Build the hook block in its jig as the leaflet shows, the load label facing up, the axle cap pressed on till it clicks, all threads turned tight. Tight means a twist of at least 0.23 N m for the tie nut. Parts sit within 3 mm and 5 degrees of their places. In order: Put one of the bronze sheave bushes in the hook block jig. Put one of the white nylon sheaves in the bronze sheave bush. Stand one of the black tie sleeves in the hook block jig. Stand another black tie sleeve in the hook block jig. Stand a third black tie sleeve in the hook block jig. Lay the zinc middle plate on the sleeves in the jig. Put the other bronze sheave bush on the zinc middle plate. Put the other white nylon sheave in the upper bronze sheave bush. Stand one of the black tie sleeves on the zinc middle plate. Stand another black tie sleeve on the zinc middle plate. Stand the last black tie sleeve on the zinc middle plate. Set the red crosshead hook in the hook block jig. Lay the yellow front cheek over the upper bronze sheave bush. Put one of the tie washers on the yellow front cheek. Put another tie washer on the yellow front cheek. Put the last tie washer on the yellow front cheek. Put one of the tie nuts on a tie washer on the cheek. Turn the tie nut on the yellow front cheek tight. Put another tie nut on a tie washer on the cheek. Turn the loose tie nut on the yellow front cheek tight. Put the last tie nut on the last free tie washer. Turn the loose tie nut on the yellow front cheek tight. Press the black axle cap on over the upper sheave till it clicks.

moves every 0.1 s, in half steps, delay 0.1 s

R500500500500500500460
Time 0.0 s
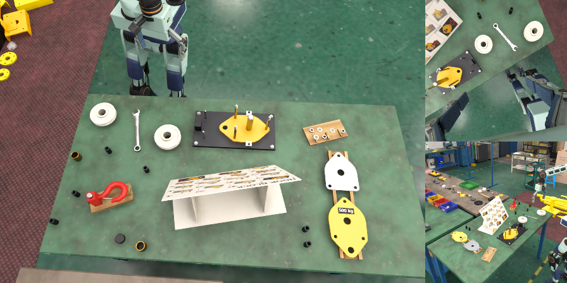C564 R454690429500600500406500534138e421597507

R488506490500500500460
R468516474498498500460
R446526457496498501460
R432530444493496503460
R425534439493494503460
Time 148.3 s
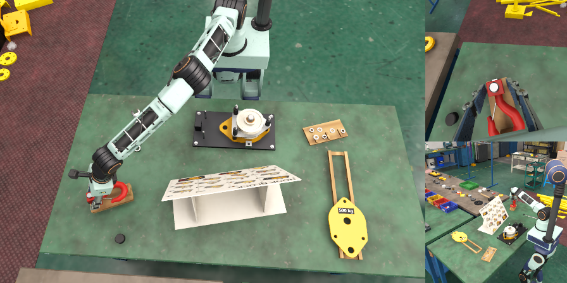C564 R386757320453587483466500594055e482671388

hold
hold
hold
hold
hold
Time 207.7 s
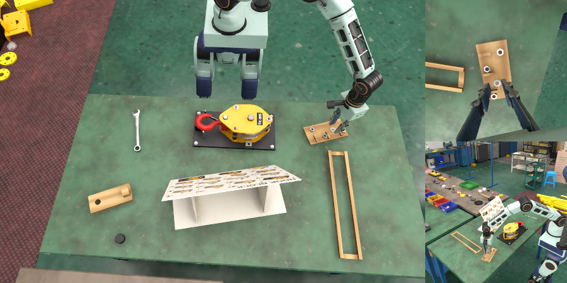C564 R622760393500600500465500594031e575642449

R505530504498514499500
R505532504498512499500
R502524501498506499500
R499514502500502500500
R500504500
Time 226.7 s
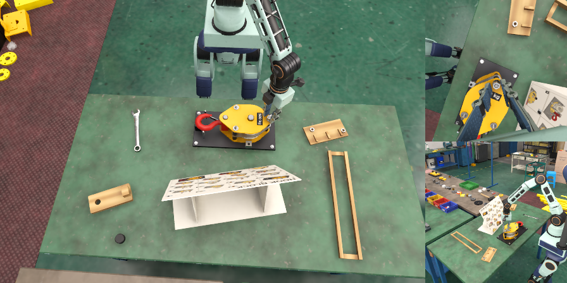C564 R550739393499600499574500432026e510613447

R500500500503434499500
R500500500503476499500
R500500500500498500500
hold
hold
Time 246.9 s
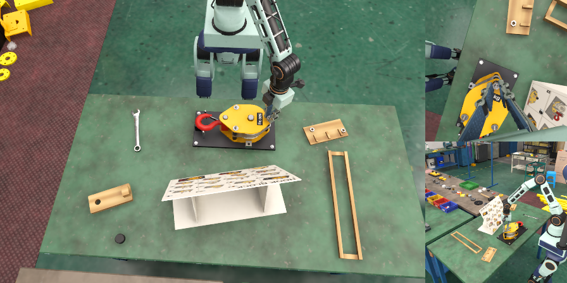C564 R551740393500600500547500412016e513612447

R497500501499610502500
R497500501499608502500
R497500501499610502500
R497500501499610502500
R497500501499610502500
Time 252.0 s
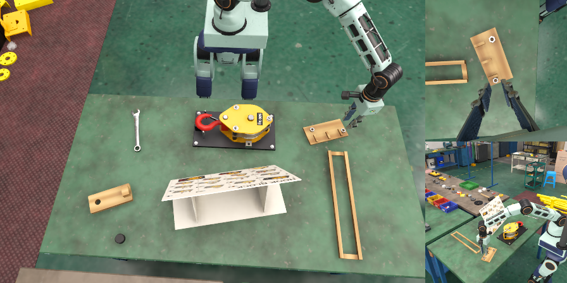C564 R633754393499600500484500599030e580646452

R500518500
R500504500498500499500
hold
hold
R501516498
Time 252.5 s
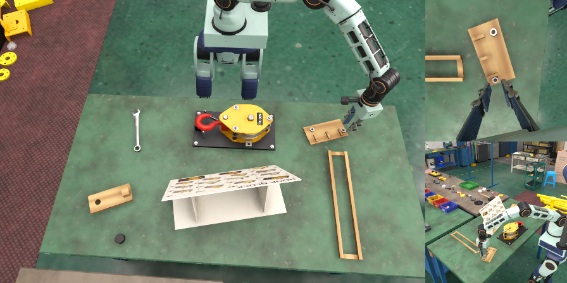C564 R634759393500600499481501598030e581649451

R501532498499498497500
R501536498
R500528500
R500516500500500500500
hold
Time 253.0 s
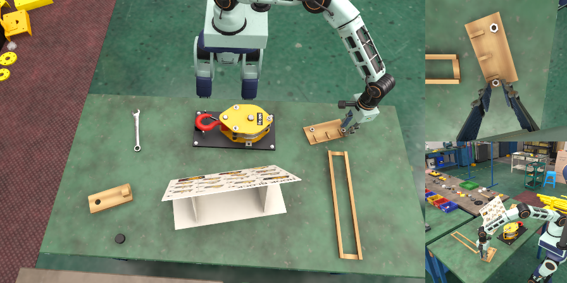C564 R635766392501600499480501598030e582653450

hold
R500500500500500500482
hold
hold
hold
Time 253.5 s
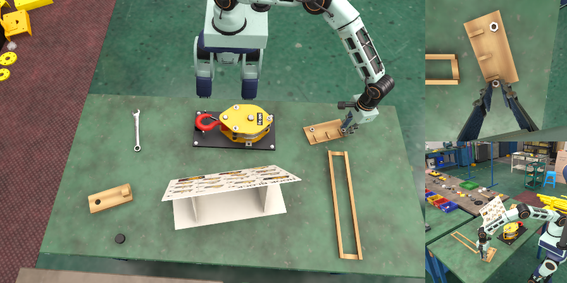C564 R635766392501600499480501598017e582653450

hold
hold
R500498500
R500484500
R500470500
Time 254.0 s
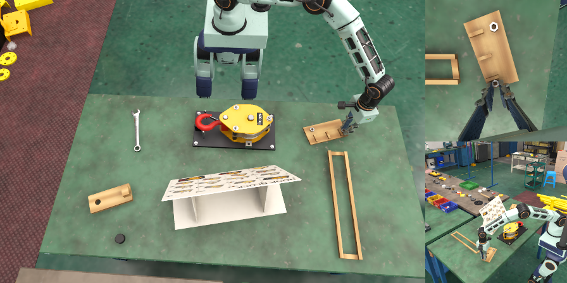C564 R635765392501600499481501598016e582652450

R500464500
R500470500
R499484502
R500494500
hold
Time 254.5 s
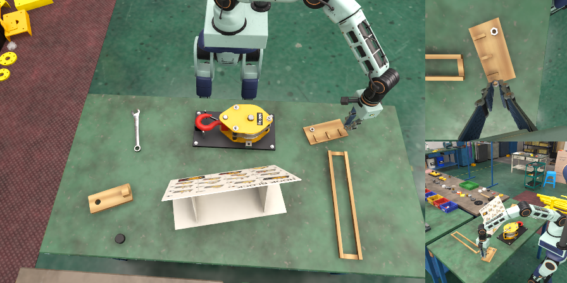C564 R635759392501600499480501598016e581649451

hold
R481482502500486500500
R457466506500470500500
R429460510500452500500
R406464510502438501500
R396466512502426501500
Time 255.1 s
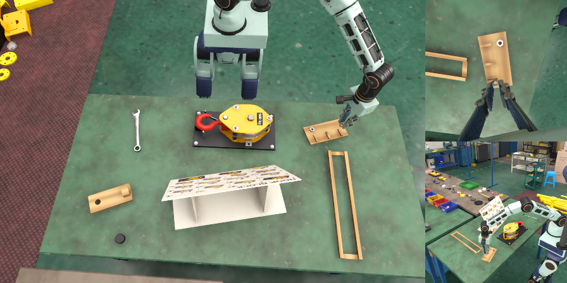C564 R626753393501600499460502592016e575639452

R398470513502418501500
R398472513501410503500
R397472510501404503500
R397472510501400503500
R399472511502398501500
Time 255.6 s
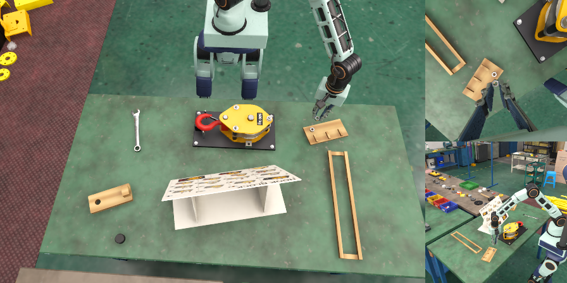C564 R595744397501600499404502527016e549618452

R401472512502396501500
R404472509501398503500
R404474509501400503500
R402474510501398503500
R399472511502396501500
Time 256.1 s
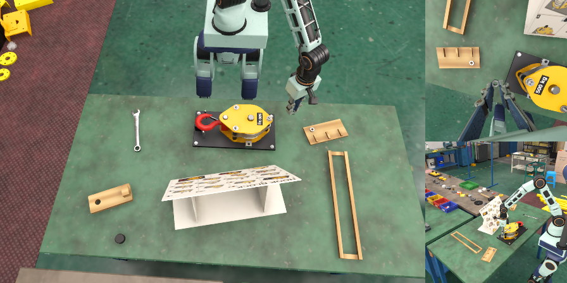C564 R571737400501600500417500444016e532609454

R399472511502398501500
R397474510502402501500
R397474510499404502500
R397474510499410502500
R396478512502418501500
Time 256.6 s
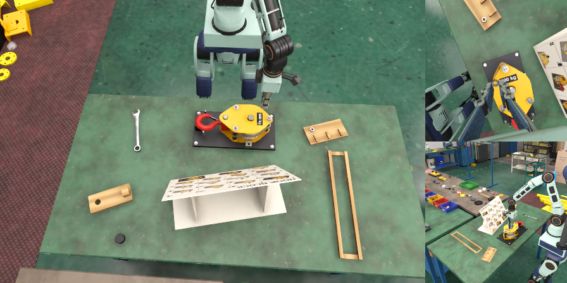C564 R543730403500600500497500400016e514602464

R399494511502428501500
R407512508502438501500
R442532505499458502500
R479542503499478502500
R497528501499490502500
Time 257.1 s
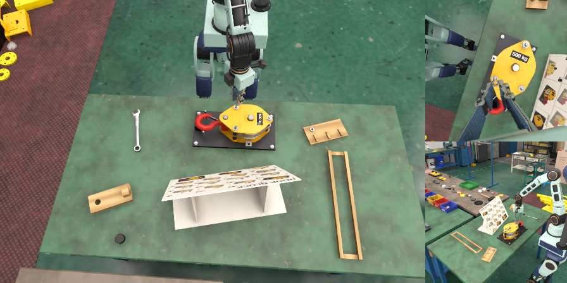C564 R518731406501600500555500417016e505601470

hold
hold
hold
R503510499
R501520498
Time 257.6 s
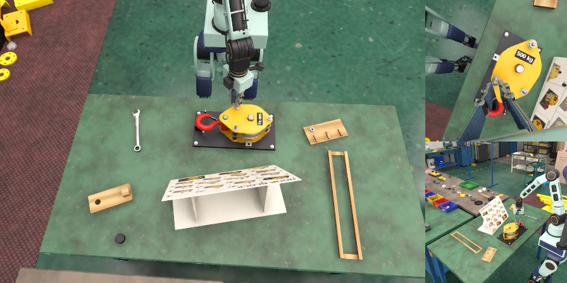C564 R518734407500600500559500419016e505602468

R501520498
R500514500
R499512502
R500512500
R501508498
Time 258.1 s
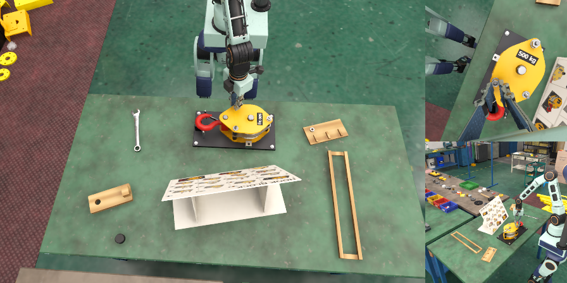C564 R518739407500600500559500419016e504603464

hold
hold
R499504502500548500500
R499504506499594502500
R499504506499610502500
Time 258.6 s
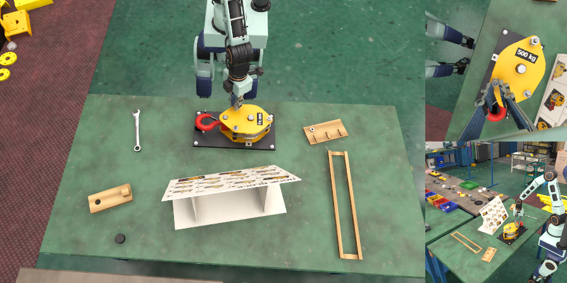C564 R517739407500600500547500412016e504603464

R501504507500614500500
R502504505500612500500
R504504506500614500500
R505504504500614500500
R505504504499612502500
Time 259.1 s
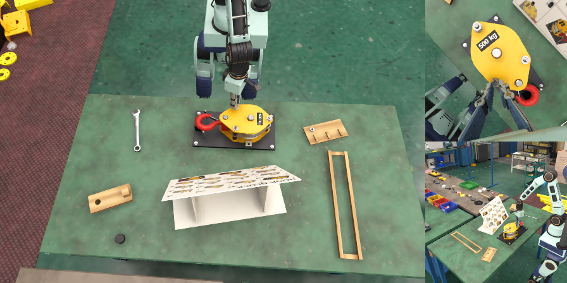C564 R518739408500600500447500415016e511602465

R505504503499612502500
R506504501500612500500
R506504501500614500500
R507504499500614500500
R505504498500614500500
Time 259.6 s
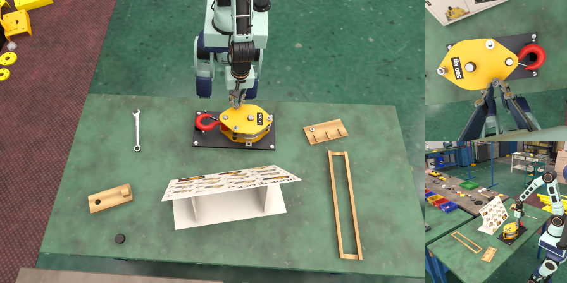C564 R519739409499600500400499504016e517602466

R504504495499614502500
R504504495499614502500
R503504495499614502500
R501504494499612502500
R501504494499614502500
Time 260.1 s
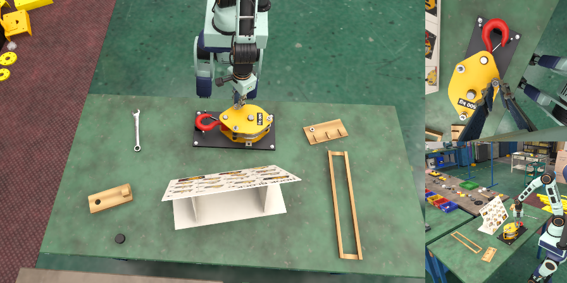C564 R521739408499600501464499593016e524603465

R498504495499612502500
R496504494499614502500
R495504496499614502500
R494504495499612502500
R493504497499612502500
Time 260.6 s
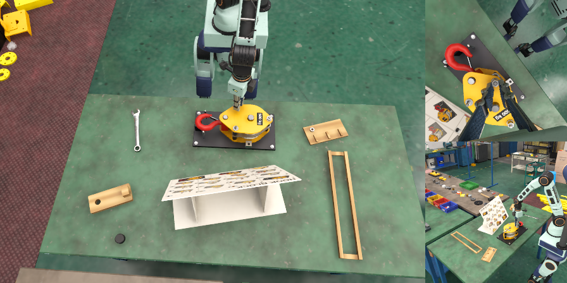C564 R521739406500600501555499583016e529604464

R492504498498604504510e521506499
R496504500501564503500
R497504501501526503500
hold
R502500501500492500500
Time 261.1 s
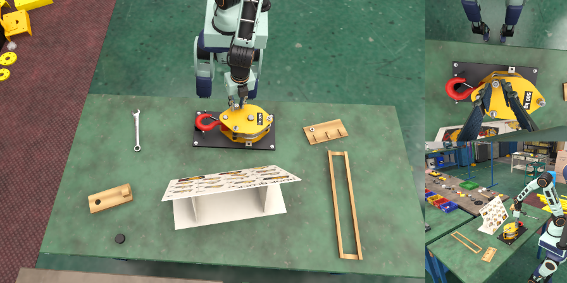C564 R520740406500600501596500527026e533605463

R503498504500450500500
R503496504500408500500
R502496505501388498500
R502500505501384498500
R500500504501384498500
